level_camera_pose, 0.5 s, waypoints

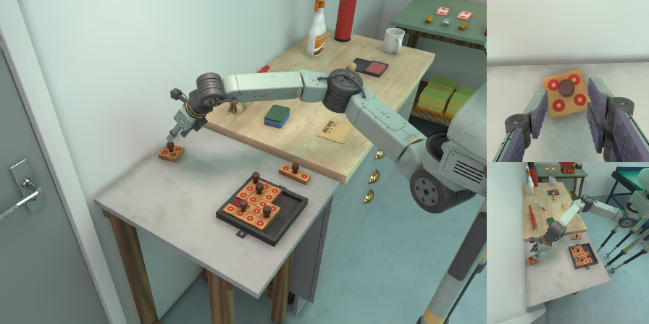R -205 749 1044, -48 81 34, 58 0 81, 39. Base. Camera 830, 0 64 77, 100 0 0
R449687511452581534558500581039 B500500500

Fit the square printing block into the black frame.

R445690513451580535558500582039
